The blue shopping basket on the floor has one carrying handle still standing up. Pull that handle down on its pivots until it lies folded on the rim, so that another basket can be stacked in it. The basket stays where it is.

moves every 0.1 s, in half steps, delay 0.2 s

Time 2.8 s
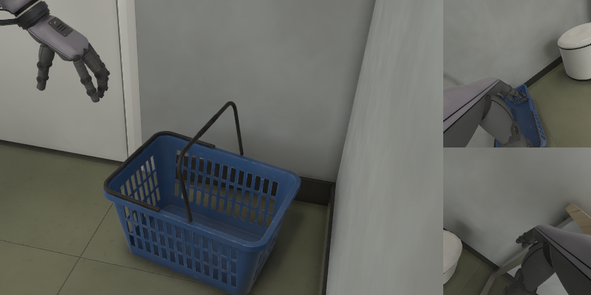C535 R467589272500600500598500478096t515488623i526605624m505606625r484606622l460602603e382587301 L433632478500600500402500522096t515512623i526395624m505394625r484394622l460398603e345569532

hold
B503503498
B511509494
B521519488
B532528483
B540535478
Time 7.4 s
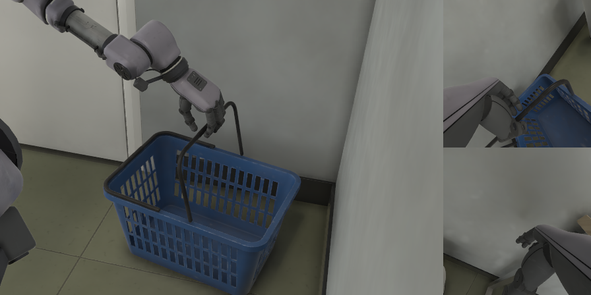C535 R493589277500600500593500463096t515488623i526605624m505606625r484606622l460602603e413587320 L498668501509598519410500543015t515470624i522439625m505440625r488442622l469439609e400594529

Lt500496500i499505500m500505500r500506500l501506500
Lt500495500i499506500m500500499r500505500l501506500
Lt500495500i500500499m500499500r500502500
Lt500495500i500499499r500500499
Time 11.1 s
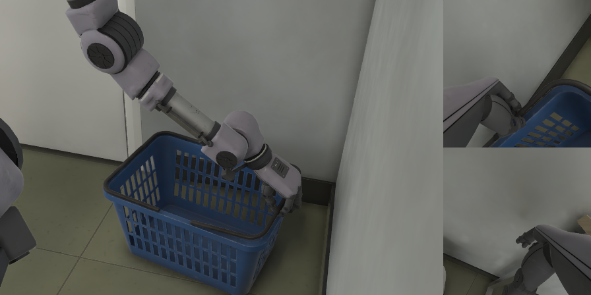C535 R493589277500600500593500463096t515488623i526605624m505606625r484606622l460602603e413587320 L544706479509598519410500543003t515463624i521446626m505444625r488444623l471450610e456608481

hold
L497502503
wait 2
Lt501496499i500502499r500503499
L496502501t500499500i500501500m500501500r500501499
L496504501t500501500i500499500m500499500r500499500
Ll500499500
L499502502t500501500i500499500m500499500l500498500
Lt500502500m500499500r500499500
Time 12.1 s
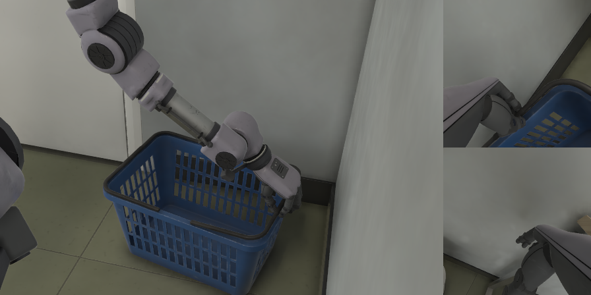C535 R493589277500600500593500463096t515488623i526605624m505606625r484606622l460602603e413587320 L544706479509598519410500543005t515464624i521445626m505443626r488442623l471450610e456608481

L500492500t500503500i500497500m500497500r500498500l499497500
L498478499t500506500i501493499m500494499r500496499l499493500
L497458497t500509500i501487500m500491500r499492499l497484501
L496438495t500511500i501487499m500490500r499492499l496483500
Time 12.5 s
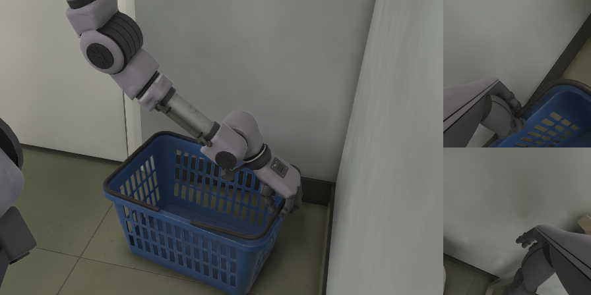C535 R493589277500600500593500463096t515488623i526605624m505606625r484606622l460602603e413587320 L543705479509598519410500543012t515467624i521442626m505440625r488440623l471446610e454609482

L498424492t500512500i501488500m500489500r499491500
L498420492t500512500i501490500m500489500r499490500l498488499
L498426494t500511500i501490500m500489500r499487500l497488500
L498434494t500511500i501490500m500489500r499488500l497487500
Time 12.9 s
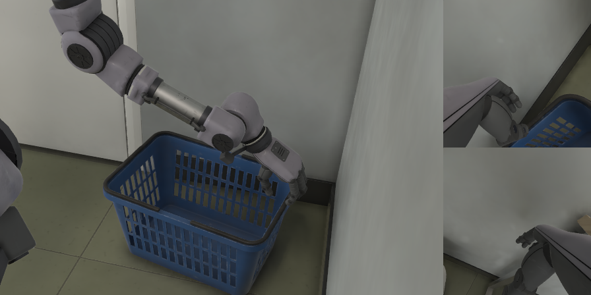C535 R493589277500600500593500463096t515488623i526605624m505606625r484606622l460602603e413587320 L542690478509598519410500543039t515481624i523426626m505426625r487429622l467429610e443611488

L499452496r499491500
L501470496t500503500
L499490498
Li500499500
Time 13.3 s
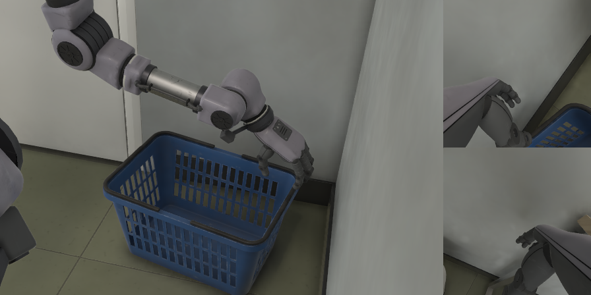C535 R493589277500600500593500463096t515488623i526605624m505606625r484606622l460602603e413587320 L542679477509598519410500543060t515491624i524417626m505416625r486417622l464416610e439612490

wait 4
L502500499
hold
L502498499
hold
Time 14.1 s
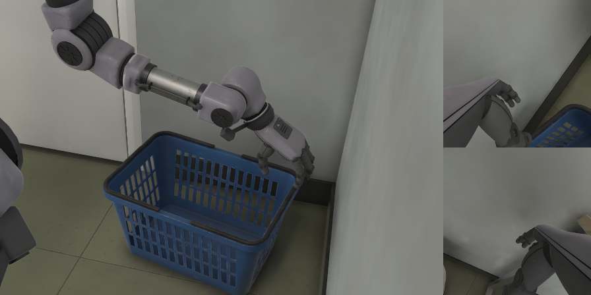C535 R493589277500600500593500463096t515488623i526605624m505606625r484606622l460602603e413587320 L542679477509598519410500543060t515490624i524416626m505416625r486416622l464416610e440612490

hold
hold
hold
hold
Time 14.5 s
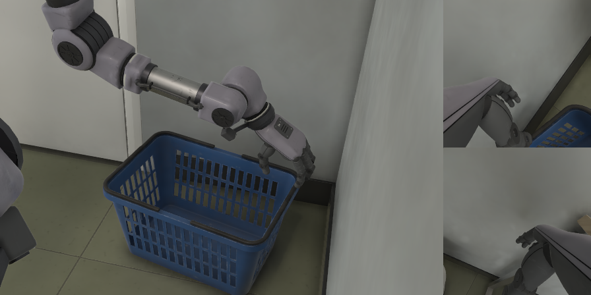C535 R493589277500600500593500463096t515488623i526605624m505606625r484606622l460602603e413587320 L543679477509598519410500543060t515490624i524416626m505416625r486416622l464416610e440612490

hold
hold
hold
hold
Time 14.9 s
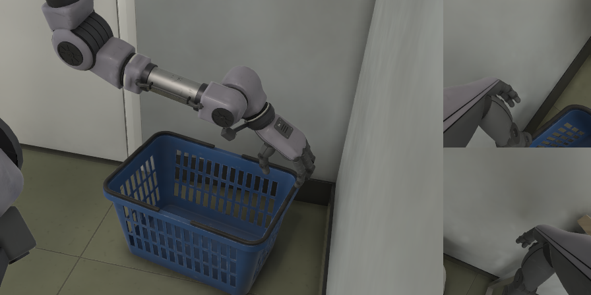C535 R493589277500600500593500463096t515488623i526605624m505606625r484606622l460602603e413587320 L543679477509598519410500543060t515490624i524416626m505416625r486416622l464416610e440612490

hold
hold
hold
hold
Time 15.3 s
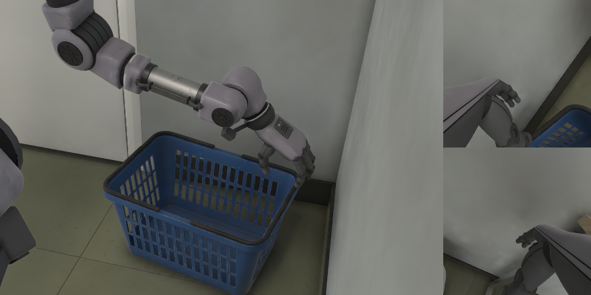C535 R493589277500600500593500463096t515488623i526605624m505606625r484606622l460602603e413587320 L543679477509598519410500543060t515490624i524416626m505416625r486416622l464416610e440612490

done
